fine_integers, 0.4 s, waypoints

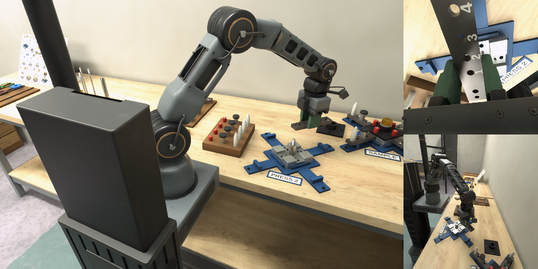R 435 -330 989, -2 0 -100, -72 -69 1, 30. Base. Camera -430 -374 1465, 74 40 -54, 45 -89 -5
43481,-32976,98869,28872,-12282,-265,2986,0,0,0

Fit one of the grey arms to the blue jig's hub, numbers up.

42973,-35067,93175,28952,-11738,-201,2060,4,0,2
